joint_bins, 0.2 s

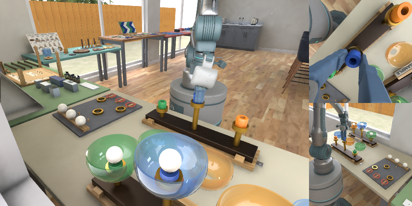R joints -52 9 122 0 49 86, 286 327 192, -1 0 -100, 57 82 0, 36. Torso joints 119. Base. Camera 737 805 484, -43 -79 -44, -88 47 1

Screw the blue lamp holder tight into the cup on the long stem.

131 128 129 125 127 208 78 128 128 128 128
